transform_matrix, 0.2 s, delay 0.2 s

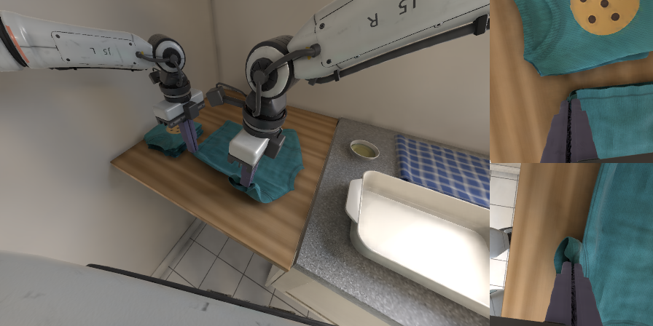R 379 59 72, 1 14 -99, 95 -30 -3, 2. L 492 259 39, -4 1 -100, 95 -31 -4, 2. Base. Head 12 49. Camera 146 16 403, 65 13 -75, 20 -98 0
right matrix: 0.297 0.955 0.007 0.379 0.945 -0.295 0.139 0.059 0.135 -0.034 -0.990 0.072; gripper: 0.002
left matrix: 0.312 0.949 -0.037 0.492 0.950 -0.312 0.013 0.259 0.001 -0.039 -0.999 0.039; gripper: 0.002
base: 0.000 0.000 0.000
head: 0.202 0.849

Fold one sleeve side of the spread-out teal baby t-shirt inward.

right matrix: 0.295 0.955 -0.036 0.406 0.947 -0.287 0.148 0.049 0.131 -0.078 -0.988 0.086; gripper: 0.003
left matrix: 0.312 0.947 -0.077 0.502 0.950 -0.311 0.029 0.255 0.004 -0.082 -0.997 0.044; gripper: 0.003
